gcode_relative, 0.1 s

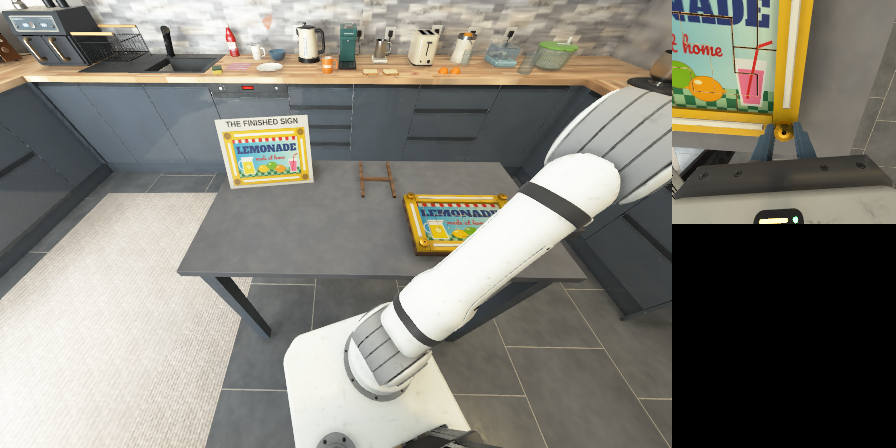R 179 -548 55, 0 0 -100, -16 -99 0, 26. Base. Head -18 50. Camera -3 126 595, 61 -20 -77, -31 -95 0

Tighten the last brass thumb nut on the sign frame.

G91 G1 X-0.5 Y0.0 Z0.5 A0.2 B-0.1 C-12.8 S0.2
